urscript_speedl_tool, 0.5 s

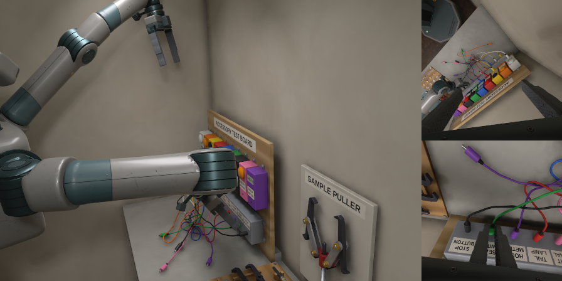R 42 623 1089, 55 81 18, -32 0 95, 13. L -162 86 1394, 22 97 -7, 28 0 96, 128. Base. Camera 1572, -2 28 96, 100 6 0

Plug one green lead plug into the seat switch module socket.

speedl(in_tool([-0.021, -0.001, 0.014, 0.00, 0.00, 0.00]), a=5) # right
rq_move(255) # right
speedl(in_tool([0.001, -0.001, -0.001, 0.00, 0.00, 0.00]), a=5) # left
rq_move(0) # left
set_base([-0.001, 0.000, 0.000])
